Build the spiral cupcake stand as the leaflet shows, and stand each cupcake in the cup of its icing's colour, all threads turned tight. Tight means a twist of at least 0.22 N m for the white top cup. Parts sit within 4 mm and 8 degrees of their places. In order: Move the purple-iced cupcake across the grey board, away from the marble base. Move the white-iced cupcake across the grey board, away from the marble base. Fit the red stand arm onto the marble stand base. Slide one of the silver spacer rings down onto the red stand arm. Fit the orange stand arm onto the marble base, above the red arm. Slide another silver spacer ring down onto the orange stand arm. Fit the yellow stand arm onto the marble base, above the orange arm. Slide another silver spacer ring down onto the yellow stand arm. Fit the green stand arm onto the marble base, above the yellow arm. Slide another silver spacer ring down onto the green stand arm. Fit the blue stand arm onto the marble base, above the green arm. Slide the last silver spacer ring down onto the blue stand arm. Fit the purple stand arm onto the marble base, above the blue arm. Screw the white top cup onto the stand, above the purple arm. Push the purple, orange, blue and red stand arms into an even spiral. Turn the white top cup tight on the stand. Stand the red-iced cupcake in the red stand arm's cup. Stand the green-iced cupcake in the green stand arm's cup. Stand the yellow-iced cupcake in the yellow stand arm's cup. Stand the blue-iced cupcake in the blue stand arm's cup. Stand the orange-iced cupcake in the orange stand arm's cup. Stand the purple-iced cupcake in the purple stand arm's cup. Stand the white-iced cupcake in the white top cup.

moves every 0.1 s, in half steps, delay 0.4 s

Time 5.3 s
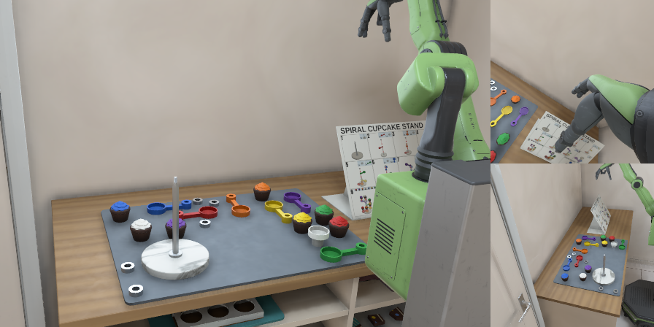C519 R593527611499600500463500593096t515488623i524605624m506606625r490540566e617537547

hold
hold
hold
B500500501
B498500507
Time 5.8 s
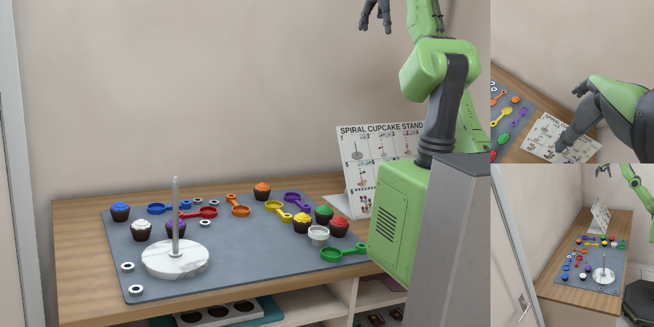C519 R593526611499600500463500593096t515488623i524605624m506606625r490540566e616536550

B495500518
B491500531
R496498498 B488500542
B485499552
R496498497 B483499561
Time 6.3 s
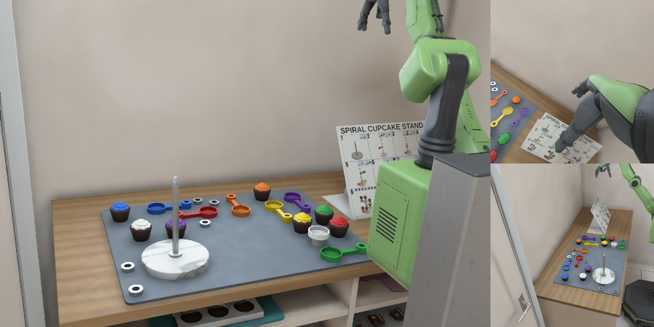C519 R589526610499600500460500592096t515488623i524605624m506606625r490540566e614536549

B481499567
B480499572
B479498576
B478498578
B478498576
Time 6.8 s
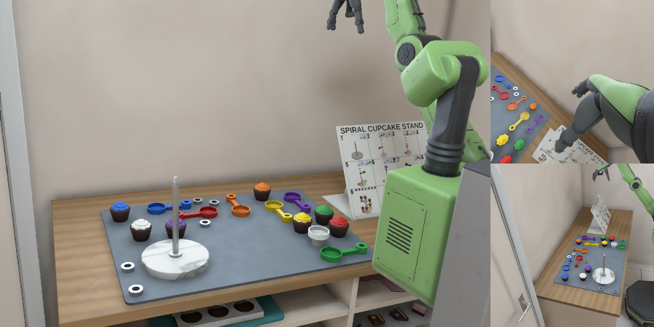C519 R564526598499600500444500583096t515488623i524605624m506606625r490540566e601535542

B479498573
B481498569
B482499563
B484499554
B487499546
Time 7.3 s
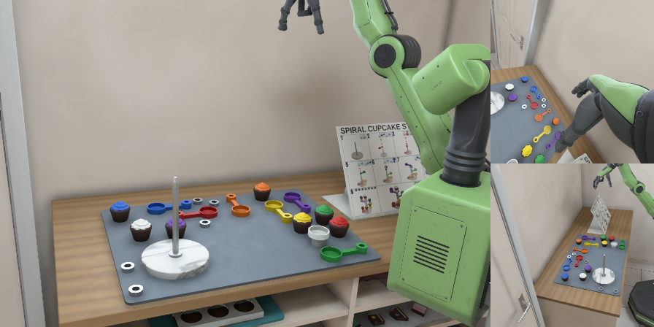C519 R532526572500600500422500563096t515488623i524605624m506606625r490540566e583535530

B490499536
R500500503 B493499524
R501500504 B497499512
R504500504
hold
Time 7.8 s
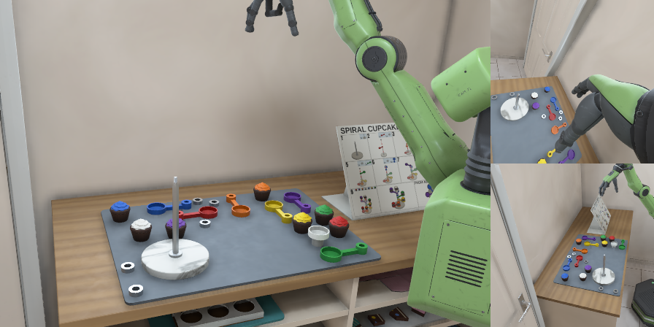C519 R515526550500600500411500546096t515488623i524605624m506606625r490540566e573535518

hold
hold
hold
hold
hold
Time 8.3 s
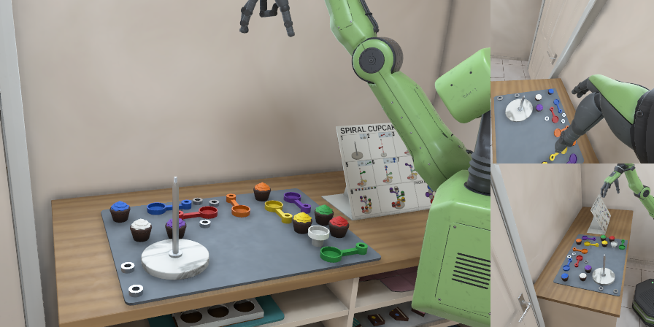C519 R514526548500600499410500545096t515488623i524605624m506606625r490540566e572536518

R486522505499500496500t500505501i500492501m500495500 B500500500
R470544509497500491500t500512501i500486501m500488500
R453568514495500489500i500491501m500488500
R446582515493500487500t500506500i500496500m500495500
R446588515496500487500t500504500i500498500m500496500
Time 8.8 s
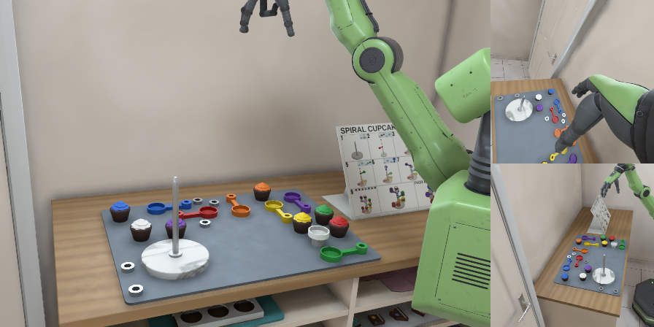C519 R513527548501600499410501545096t515489623i524604625m506605625r490540566e571537518

R449588513496498487500t500508501i500495500m500496500r500500499
R449590513495498489500t500502500i500499500m500497500r499500500
R452590510496500490500r499500500
R453592511499500493500r500500501
R452594513497500494500t500499500r501500500
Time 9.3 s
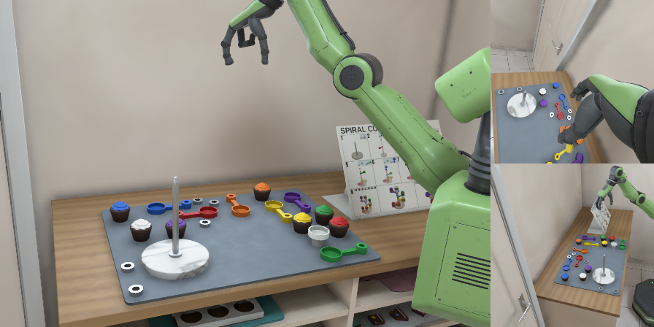C519 R500549552512599494411514544076t515502624i524592626m506593625r490540566e562548521

R454594513497500494500
R459592509499500496500
R457592507
R457594507500498500500
R459594509
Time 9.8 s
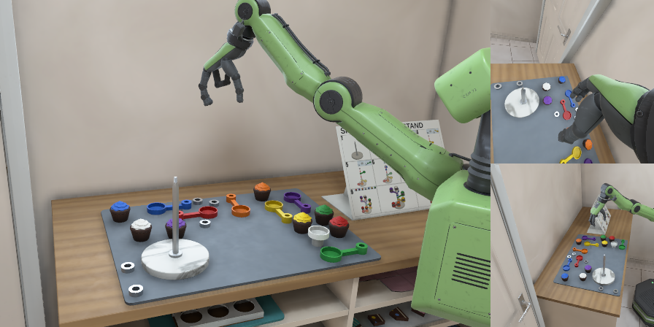C519 R487574555520598491412522543075t515502624i524592626m506592625r490540566e553562523

R460594507501500501500
R464594506501500504500
R464596506503500506500
R464596506504500507500
R466596505503498509500
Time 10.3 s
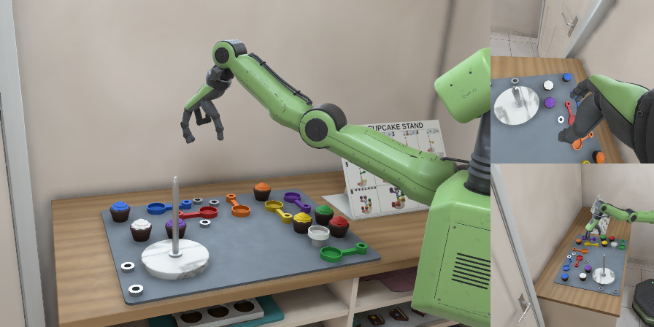C519 R476600557521597492412522542075t515502624i524592626m506592625r490540566e547579524

R467596503504498510500
R469596502504500513500
R472596499507500516500
R477594499507500516500
R484578498505500514500
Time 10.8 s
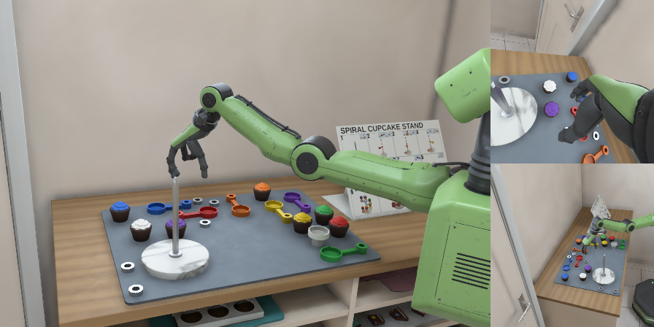C519 R467626559514599495411515542075t515502624i524592626m506592625r490540566e544599524

R490554498504500513500
R496528498
R499508499
hold
R500500500500500500500
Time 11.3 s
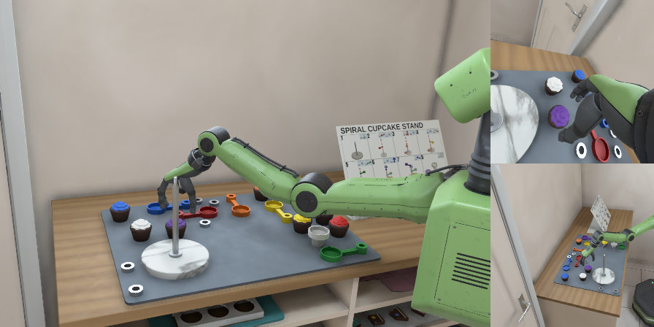C519 R461649559501600500410501543075t515502624i524592626m506592625r490540566e547621522

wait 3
R500516500t500505500i500496500m500495500
R499532499
R499542499t500505500m500495500
R500540500t500505500i500496500m500495500
R500530500t500504500i500496500m500495500
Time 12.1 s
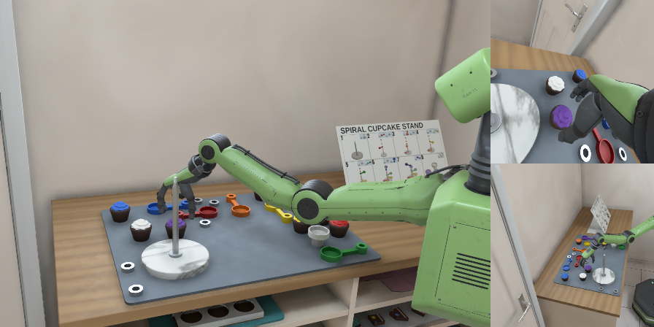C519 R460651559500600500410500543074t515502624i524591626m506591625r490540566e547622521

R500522500t500504500i500496500m500495500
R500512500t500504500i500496500m500495500
Rt500504500i500496500m500495500
Rt500504500i500496500m500495500
Rt500504500i500495500m500495500
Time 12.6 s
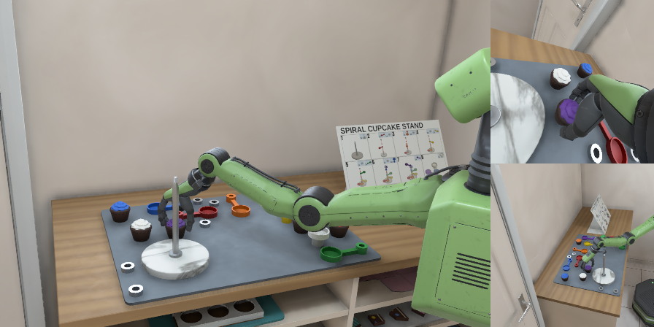C519 R460660559500600500410500543059t515510624i524585626m506583625r490540566e548626521

Rt500499500i500495500m501500500
Ri500495500
Rt500503500i500499500m500498500
Rt500508499i500499499m500496499r500500498
Rr500500497
R500494500i500498499m500496499e501496499
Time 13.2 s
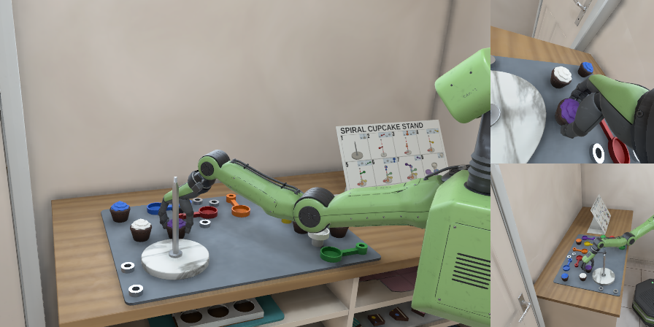C519 R460661559500600500410500543051t515512624i524578626m507578626r490540566e548627521

R500482500t500506500i500497500r500500497e501486499
R500468500r500500497e503472500
R500458500e501462499
R500452500e500458500
R500456500r499501498e500462500
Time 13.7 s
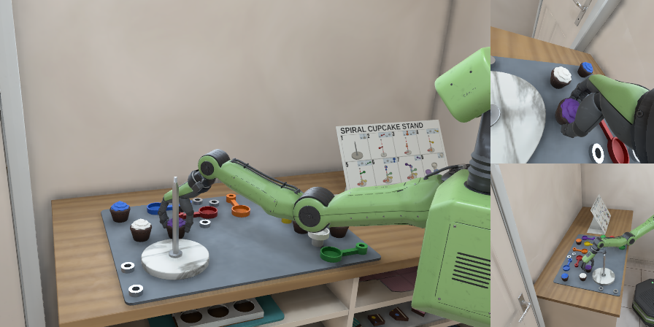C519 R460659559500600500410500543048t515514624i524578625m506577625r490540563e548625521

R499462499e500466500
R499470499e501470499
R501472499e501472499
R501468499e501468499
R500464500t501506499i499497500m500496499r500501500e501464499
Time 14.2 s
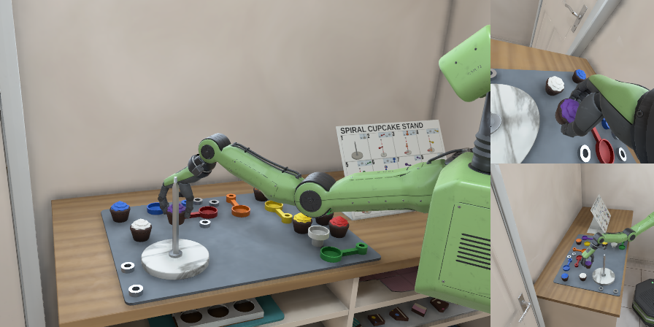C519 R460648559500600500410500543047t515515625i524577625m506576625r490541559e548615521

R500462500e500464500
R500464500e500466500
R500468500e501468499
R500468500e501466499
R500464500e501464499
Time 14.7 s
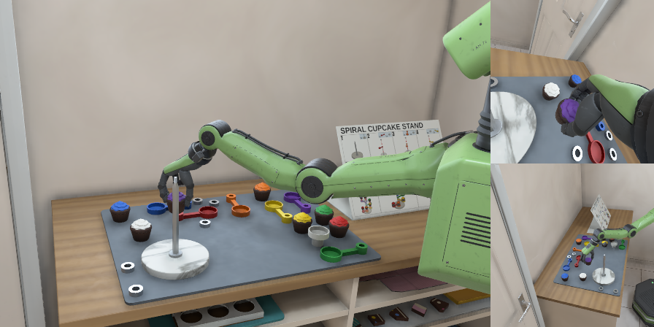C519 R460639559500600500410500543046t516516624i523577625m506576625r489542559e548606521

R500462500e500464500
R500466500e500468500
R500470500e501470499
R500468500e501468499
R500466500e501466499
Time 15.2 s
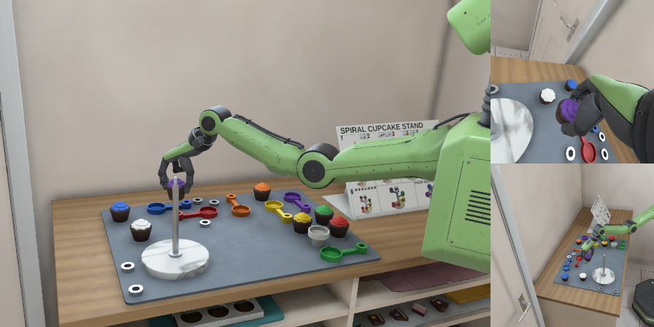C519 R460628559500600500410500543045t516516624i523577625m506575625r490542559e548597521

R500466500e503466500
R499474499t499505500i500497500e504468499
R500486497e503478497
R501496499500500500500
hold
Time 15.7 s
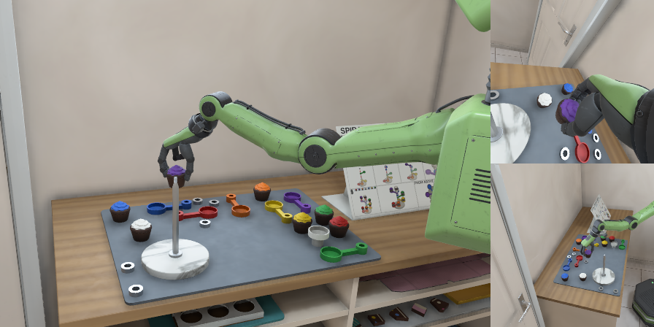C519 R460620559500600500410500543045t516516624i523576625m506575625r490542559e548588521

hold
R511510495
R529522490
R547538483500502500500
R562544478
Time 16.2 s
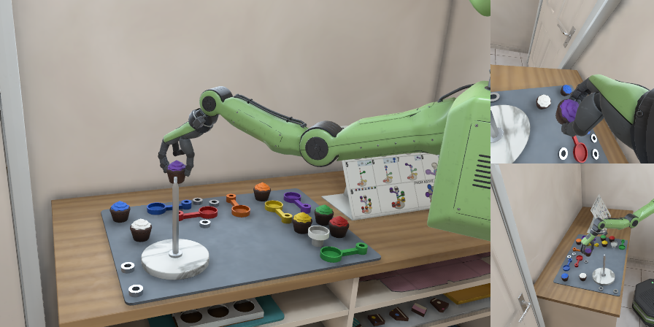C519 R461619559500600500410500543045t515516624i523576626m507575625r490542559e548585521

R576550473499502499500
R582548470500502500500
R586546466500502500500
R587544464500504500500
R589540463
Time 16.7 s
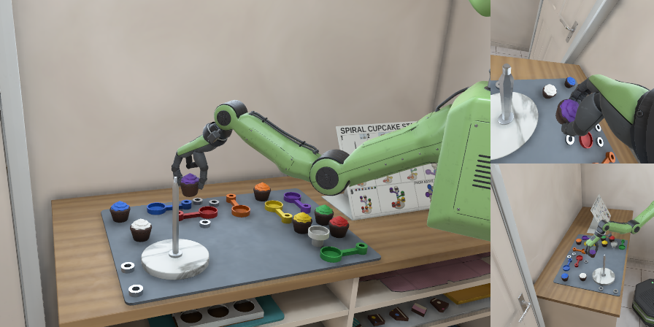C519 R474629554500600500410500544044t515516624i523576626m507575625r490542559e559606516

R590538462500502500500
R590538462500504500500
R590536462
R590532462499502499500
R592532460499504499500
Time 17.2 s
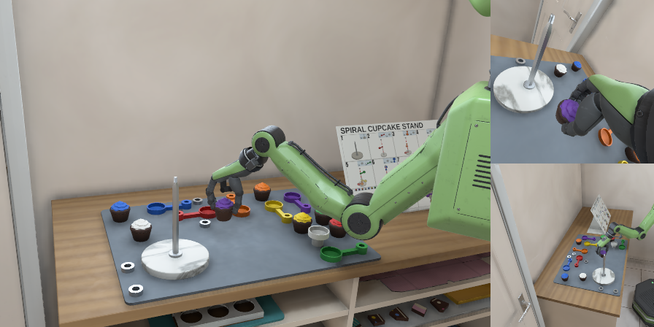C519 R498641545499600500411499546044t515516624i523576626m507575625r490542559e579627508

R592530460
R587526462500502497500
R570520470
R550514477
R524508488
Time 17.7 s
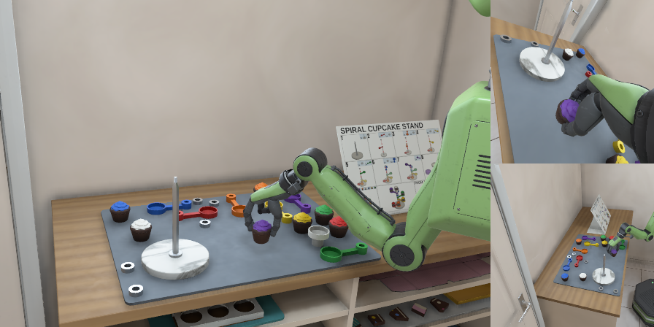C519 R523650534499600500413499549044t515516624i523576626m507575625r490542559e603639498

R507502496
Rt501505499m499497500
hold
hold
hold
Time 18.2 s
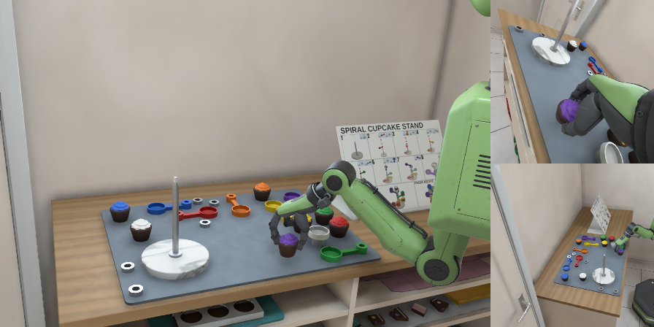C519 R535653529500600500413499549044t515516624i523576626m507575625r490542559e615641493

hold
R500514500
R499526501
R500530500
R500524500
R500518500
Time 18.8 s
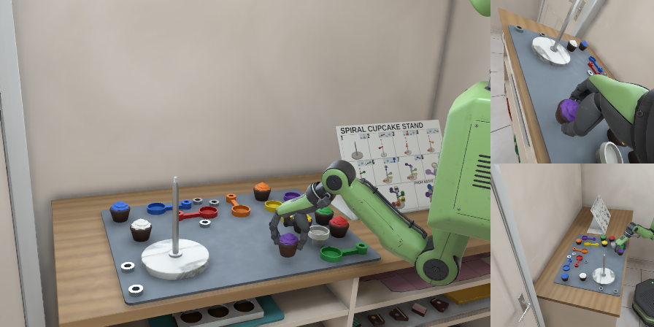C519 R535653529500600500413500549044t515517624i523576626m506575625r490542559e615641493

R500512500
hold
R500502500
hold
hold
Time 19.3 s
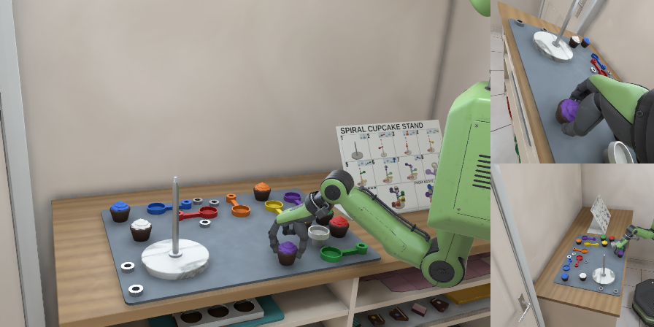C519 R535660529500600500413500549044t515517624i523576626m506575625r490542559e618641491

hold
Rt500502500i500499500m500499500
Rt500499500i500499500m500499500
Rt500498500i500502500m500502500
Rt500497500i500503500m500503500
Rt500497500i500505500m500505500
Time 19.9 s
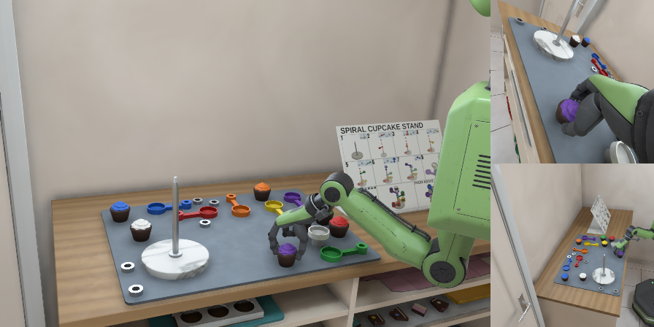C519 R535661529500600500413500549044t515517624i523576626m506575625r490542559e618641491

Rt500493500i500508500m500509500r500499502
Rt500488500i500513500m500514500r500499504
Rt500490500r500499505
Rr500499504
Rr500499503
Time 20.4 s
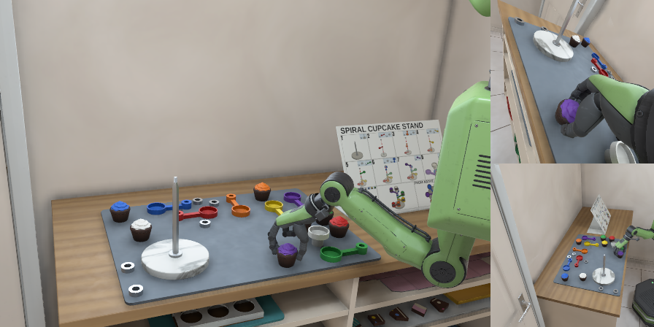C519 R535661529500600500413500549054t515512624i523581626m506580626r490542559e618641491

hold
hold
R500490500m501500500
R500470500
R497452503499502499500
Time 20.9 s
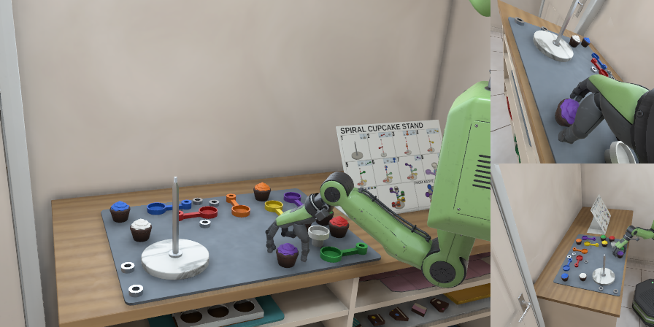C519 R535660529500600500413500549075t515502624i523591626m506591626r490540565e618641491

R491444505
R481448512497502494500
R470458520496502490500
R454470530495502489500
R437480540493504487500
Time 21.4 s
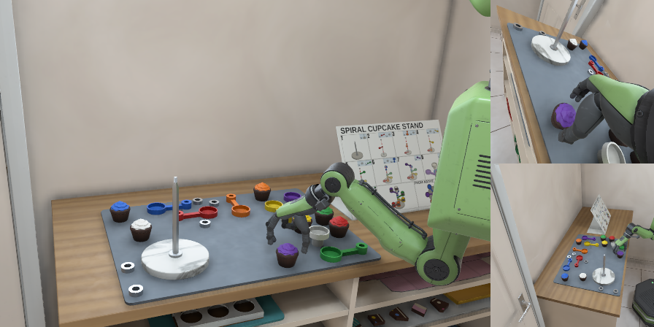C519 R534652530500600500414500550075t515502624i523591626m507591626r490540565e613641494

R426486547493506487500
R425488549493506490500
R435486542496504493500
R452482531497504497500
R472486520
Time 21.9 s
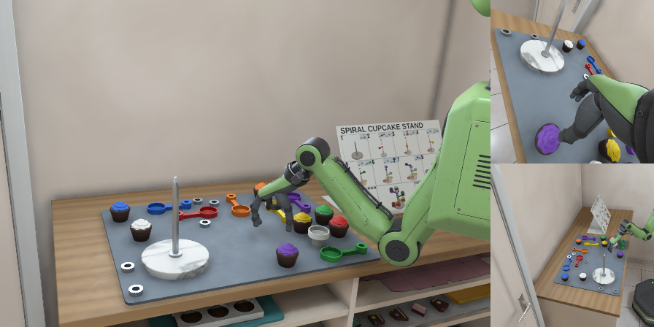C519 R520644538511599494416513552075t515502624i523591626m507591626r490540565e591634506

hold
R499498501
hold
hold
B504500503
